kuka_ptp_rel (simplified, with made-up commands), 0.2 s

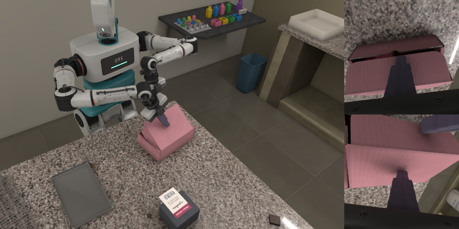R joints 102 29 -93 88 107 -67 56, 532 -17 143, 14 42 -89, -6 91 42, 0. L joints 103 18 -88 108 88 -92 89, 431 20 134, 28 0 -96, 1 100 0, 0. Torso joints 333. Base. Camera 1174 -690 1044, -50 55 -67, 70 71 6

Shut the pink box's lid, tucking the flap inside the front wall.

R: PTP_REL {A1 -0.07, A2 -0.03, A3 -0.05, A4 0.28, A5 -0.18, A6 0.16, A7 0.30}
L: PTP_REL {A1 -0.92, A2 0.02, A3 -0.62, A4 -1.45, A5 -0.96, A6 0.72, A7 -1.50}
